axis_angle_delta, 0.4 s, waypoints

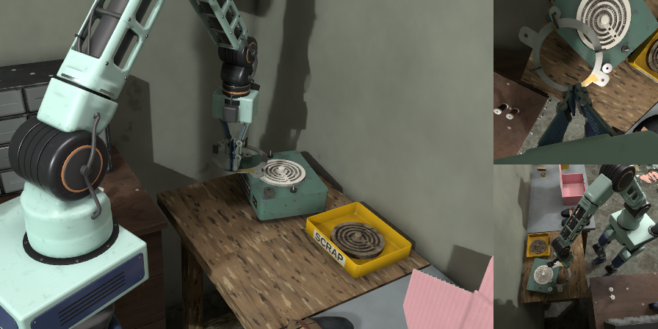R 515 70 164, -1 0 -100, 42 -91 0, 3. Base. Camera -310 -622 792, 68 53 -51, 64 -77 5

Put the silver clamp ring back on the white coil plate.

position: 7.7 -4.5 -1.6; rotation: 0.02 -0.04 -1.00 11.2; gripper: 0.0
base: 0.0 0.0 0.0
